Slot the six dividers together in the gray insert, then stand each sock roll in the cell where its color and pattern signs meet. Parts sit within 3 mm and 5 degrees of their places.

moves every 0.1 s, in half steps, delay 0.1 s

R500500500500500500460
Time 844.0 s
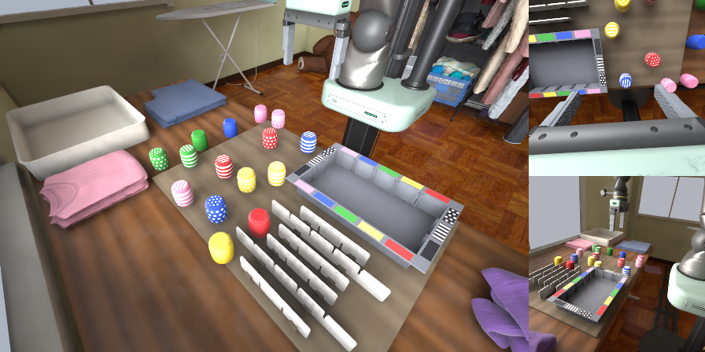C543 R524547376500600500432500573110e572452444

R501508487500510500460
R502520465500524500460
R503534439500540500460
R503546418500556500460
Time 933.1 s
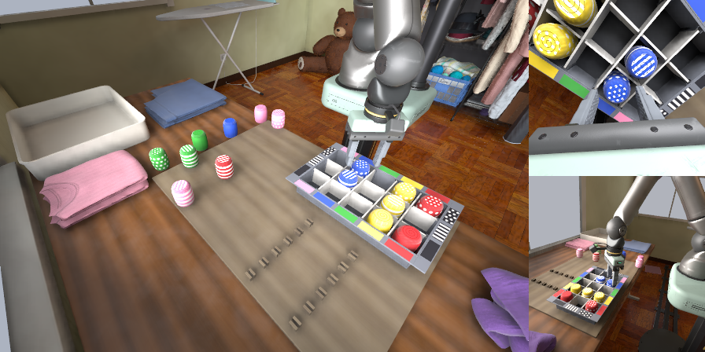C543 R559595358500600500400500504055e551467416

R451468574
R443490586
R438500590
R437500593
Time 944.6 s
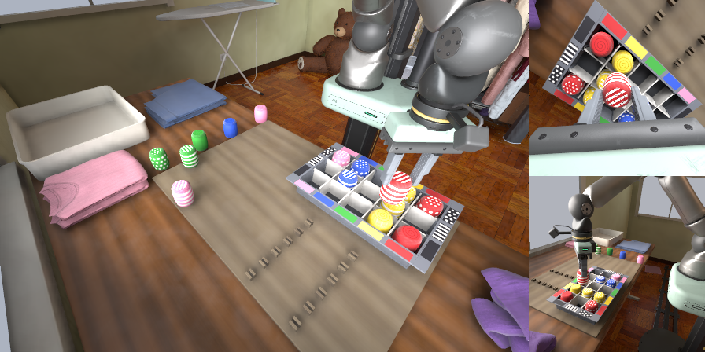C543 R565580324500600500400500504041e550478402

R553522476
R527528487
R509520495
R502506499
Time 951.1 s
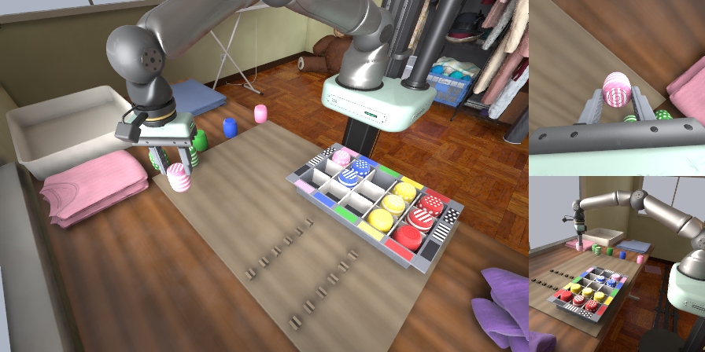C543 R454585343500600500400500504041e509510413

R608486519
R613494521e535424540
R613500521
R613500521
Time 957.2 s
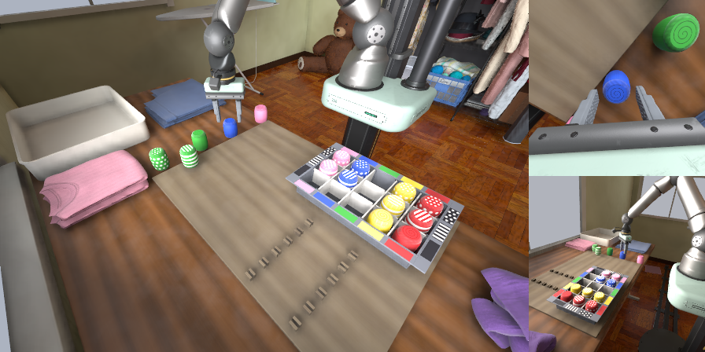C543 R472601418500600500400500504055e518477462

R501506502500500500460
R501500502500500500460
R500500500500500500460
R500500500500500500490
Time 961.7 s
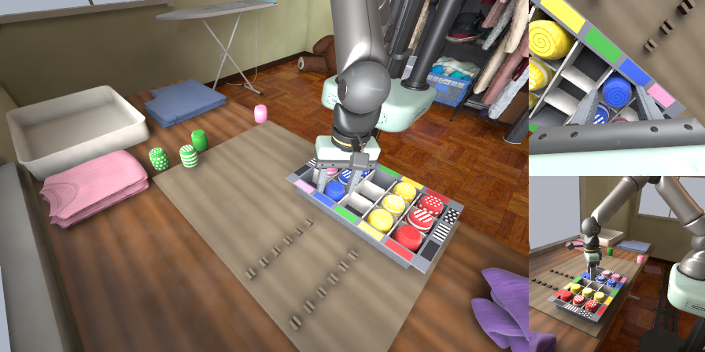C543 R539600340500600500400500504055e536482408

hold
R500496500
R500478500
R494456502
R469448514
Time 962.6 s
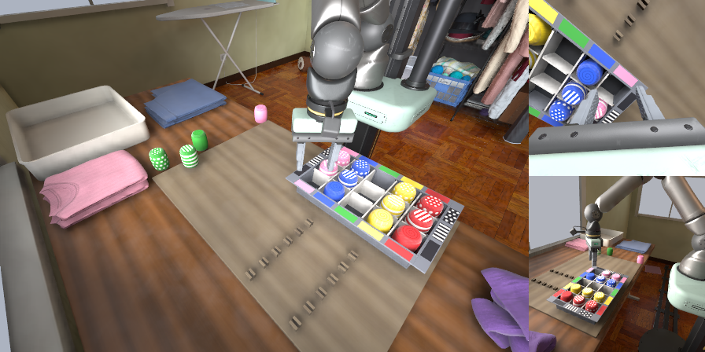C543 R524588346500600500400500504055e534476418

R395500544e455512540
R397500544
R395500544
R395502544
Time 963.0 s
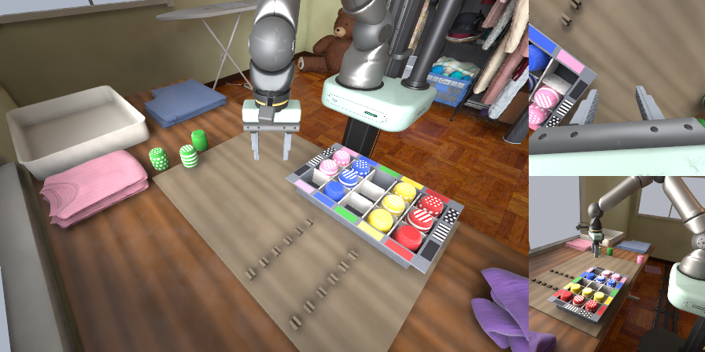C543 R501588356500600500400500504055e525479427

R395500544
R397500544
R395500544
R395500544e461536528
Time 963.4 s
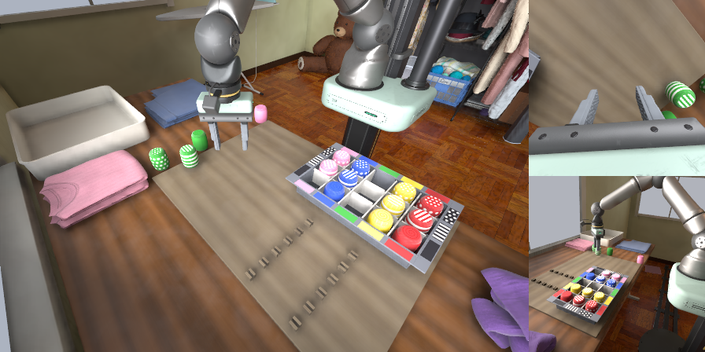C543 R477588366500600500400500504055e517483433

R397502544
R400504542
R410510539
R435520527
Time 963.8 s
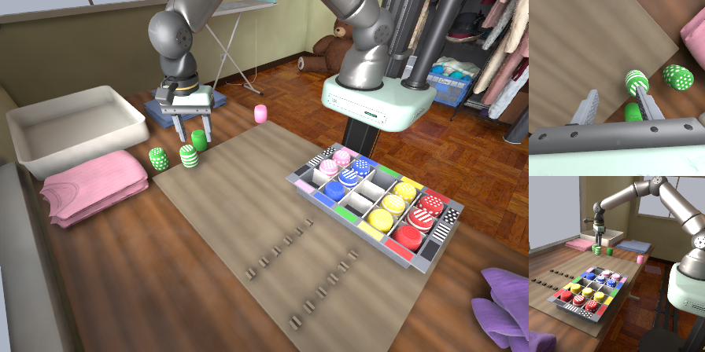C543 R455588375500600500400500504055e509492438

R464526514
R487516505
hold
hold
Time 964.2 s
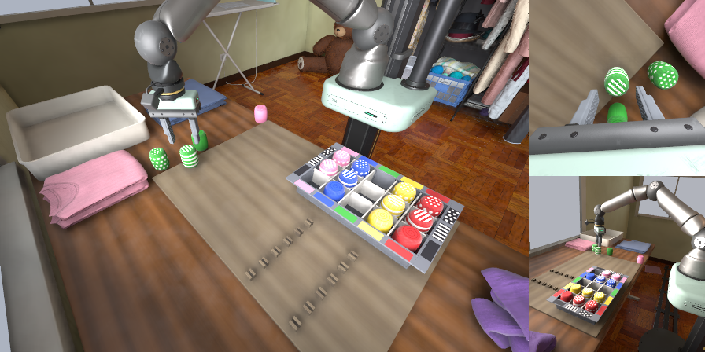C543 R448592378500600500400500504055e504498439

hold
R499518498
R499534498
R499538498
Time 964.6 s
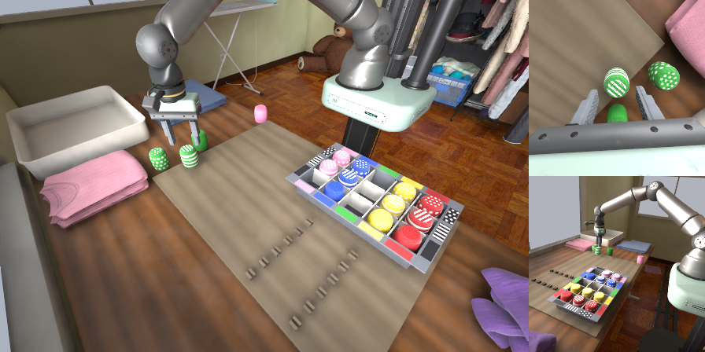C543 R447595378500600500400500504055e504499439

R502532499
R502520499
R500506500500500500460
R501500502500500500460
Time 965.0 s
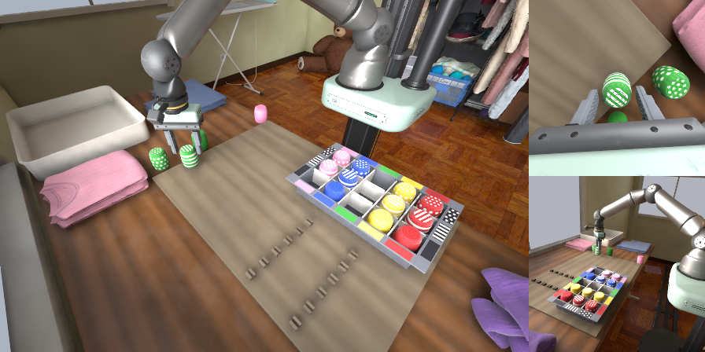C543 R448601378500600500400500504053e503502438

R500500500500500500460
R500500500500502500490
R500496500500500500490
R500476500500500500490
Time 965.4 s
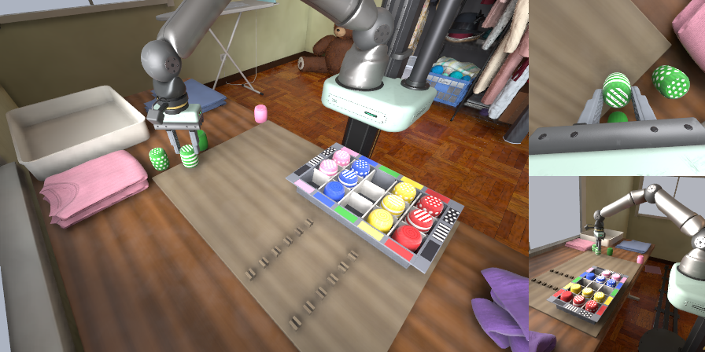C543 R448600378500600500400500505041e503502438

R502452499
R506422498e518466514
R519406493
R553428482
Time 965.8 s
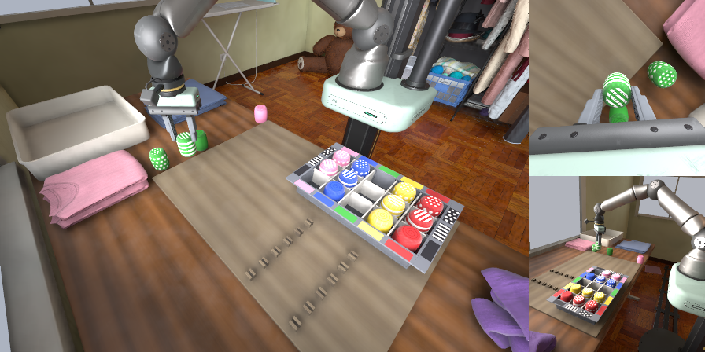C543 R449587378500600500400500504041e505497439

R589464468
R605488462
R609496461
R609500461
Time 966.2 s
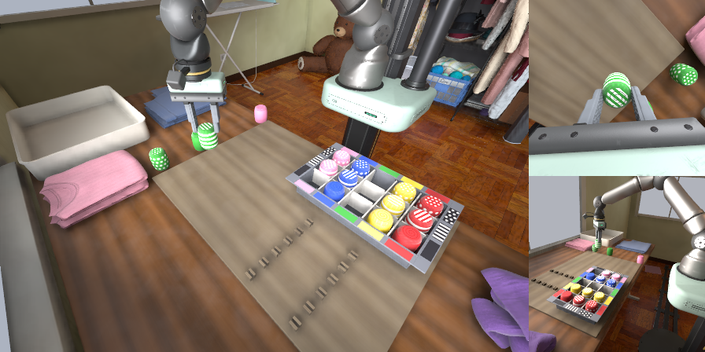C543 R468580371499600500400499504041e514485439

R610500462e536468486
R610500462
R609500461
R609500461
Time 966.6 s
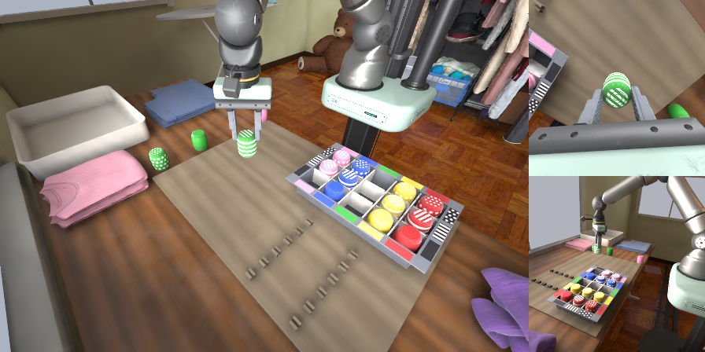C543 R493580362499600500400499505041e523477435

R609500461
R609500461
R609500461
R610500462e532490471
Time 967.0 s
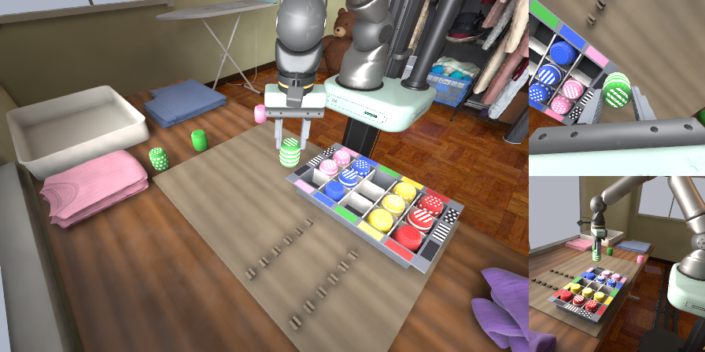C543 R517580353500600500400500505041e533472428

R609498461
R607500461
R607500461
R598506465
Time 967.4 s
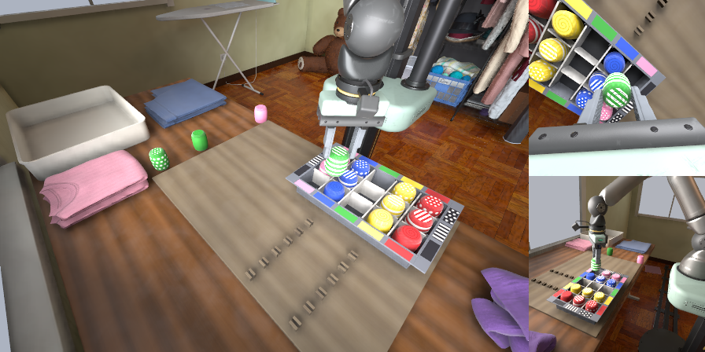C543 R542580345500600500400500505041e541470421

R585514470
R559524480
R530528489
R511518496
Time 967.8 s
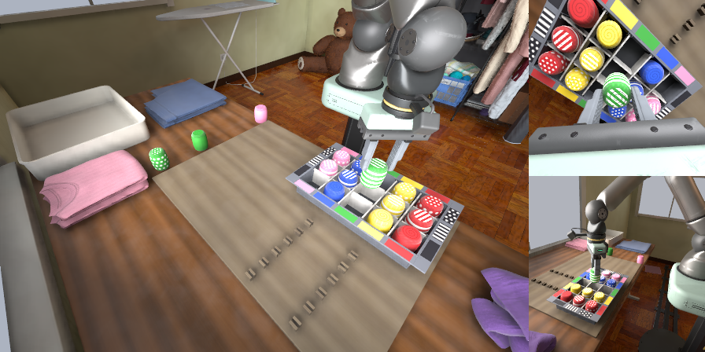C543 R558584339500600500400500504041e547472412

R502506499
hold
hold
R500522500
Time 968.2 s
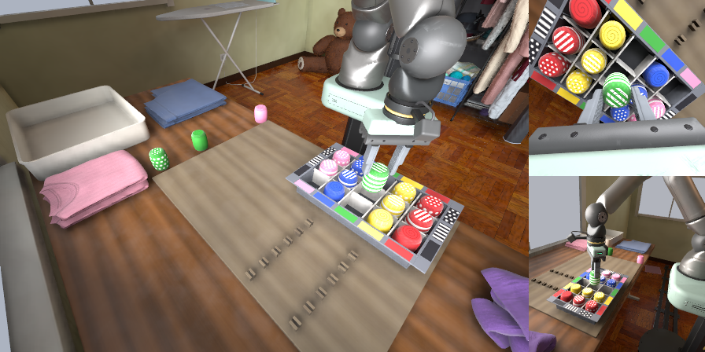C543 R559585339500600500400500505041e547473410

R500544500
R499552498e484526476
R500552500
R500542500
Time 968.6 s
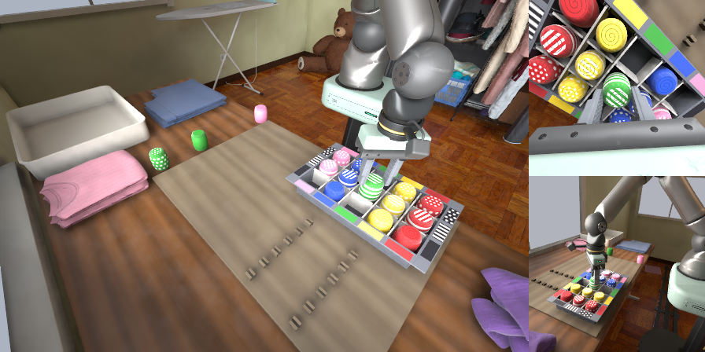C543 R559595339500600500400500504041e545476407

R500526500
R500512500
hold
hold
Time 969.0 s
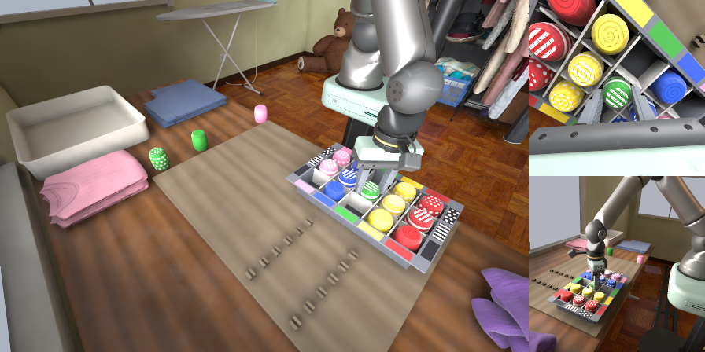C543 R559600339500600500400500504041e544479403

R500500500500500500514
hold
hold
hold
R500486500
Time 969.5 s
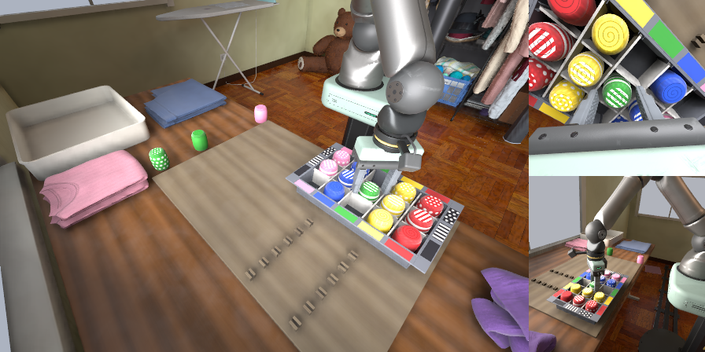C543 R559600339500600500400500504055e544480403

R500462500
R487448518
R470450550
R453464580
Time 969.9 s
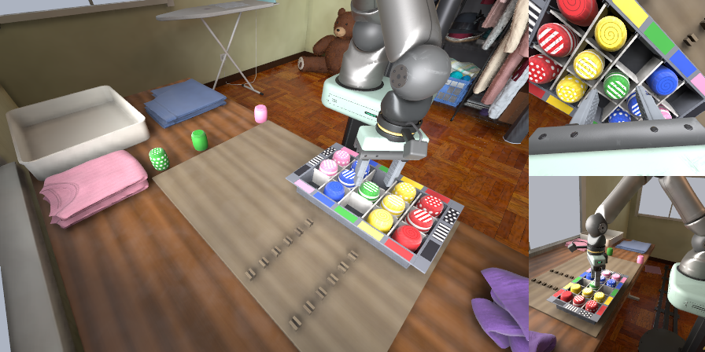C543 R558593340500600500400500504055e545475408

R443484597
R438496601
R437500603e493472578
R439500604
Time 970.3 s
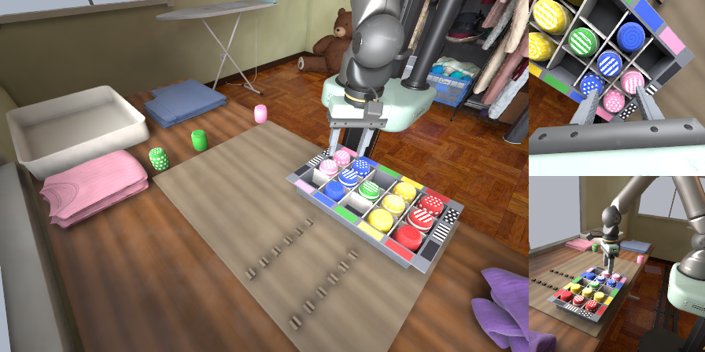C543 R545588360500600500400500504055e544466425

R438500603
R438500603
R437500603
R437500605
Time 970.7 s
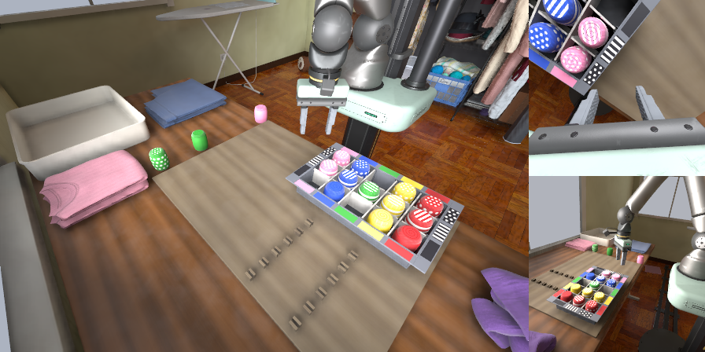C543 R530588386500600500400500504055e546460445

R438500603
R438500603e503494559
R438500603
R437500603
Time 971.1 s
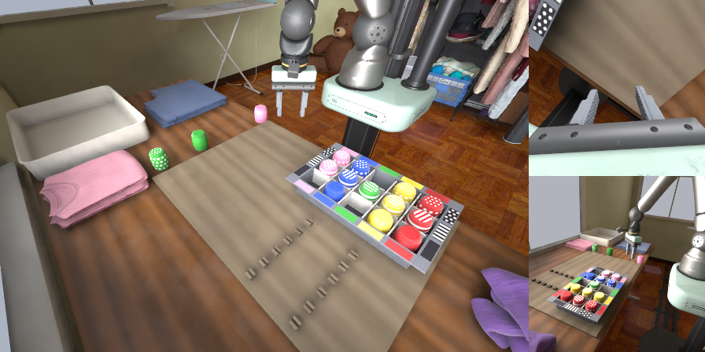C543 R518588407500600500400500504055e547458455

R437500603
R440504600
R444512594
R457522572
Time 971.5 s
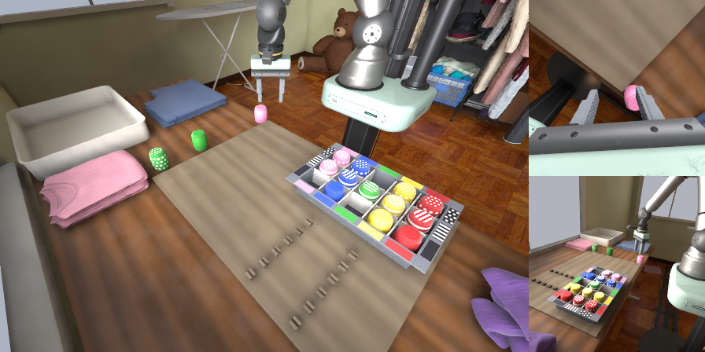C543 R504588430500600500400500504055e547459466

R474534544
R487530518
R497516503
R502504499500500500500
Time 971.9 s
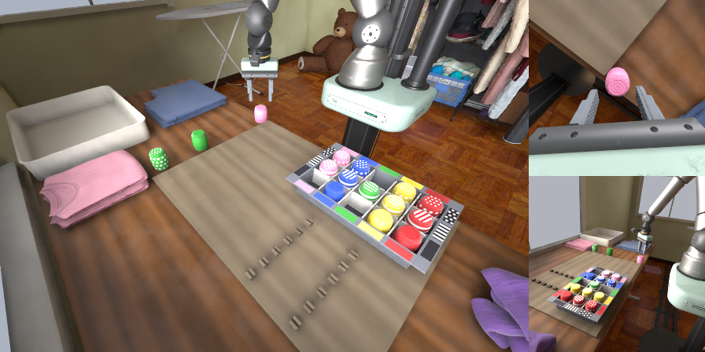C543 R497594441500600500400500504055e541462472

hold
hold
R500516500
R500532500
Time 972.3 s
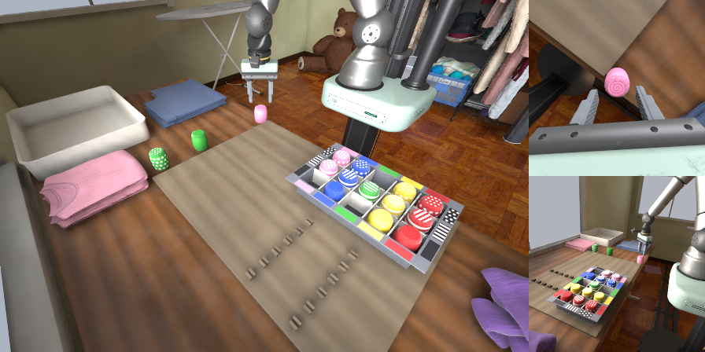C543 R497595441500600500400500504055e540462472

R498536501
R500532500
R500520500
R500506500500500500460
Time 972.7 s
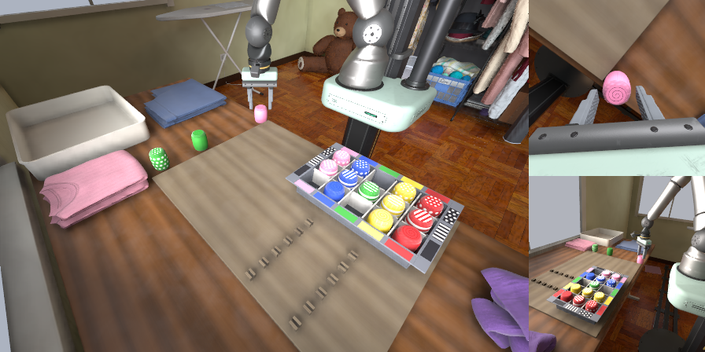C543 R497603441500600500400500504055e533466470

R500498500500500500460
R500498500500500500460
R500500500501500502490
R500496500500500500490
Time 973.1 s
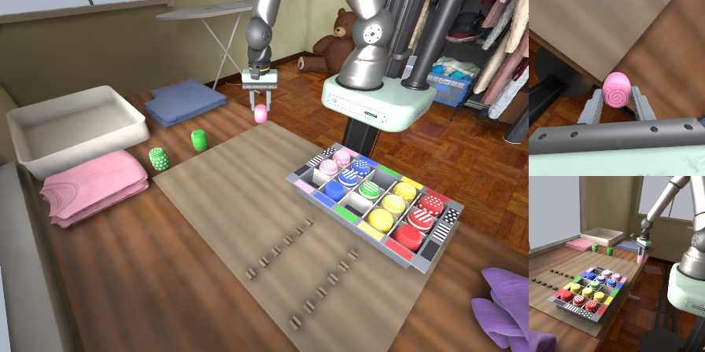C543 R497603441500600500400500504041e533466470

R500474500500500500490
R498446501e544476515
R502416495
R507400485
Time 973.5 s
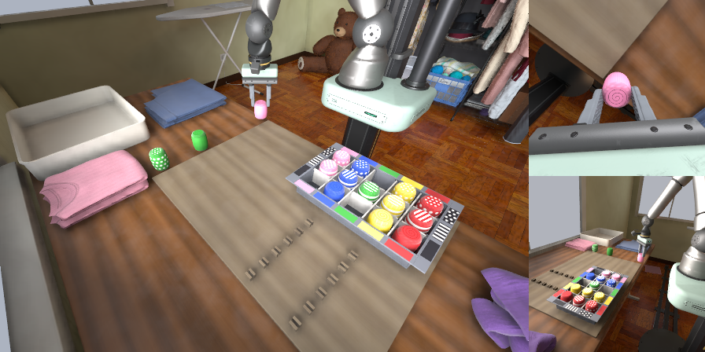C543 R497596441500600500400500504041e539463472

R521422447
R532458409
R538484387
R541496384
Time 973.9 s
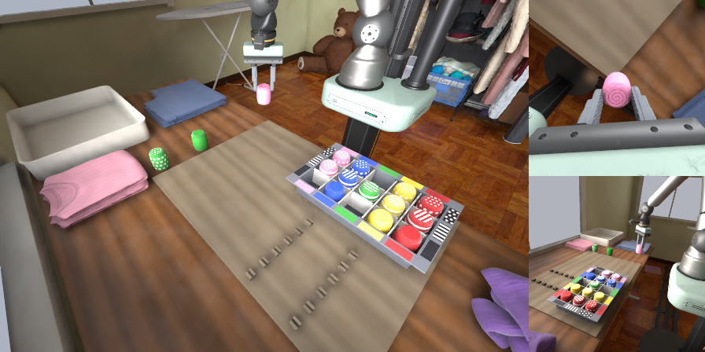C543 R501580430500600500400500504041e552456466

R542502386
R541502384e468514461
R541500384
R539500384
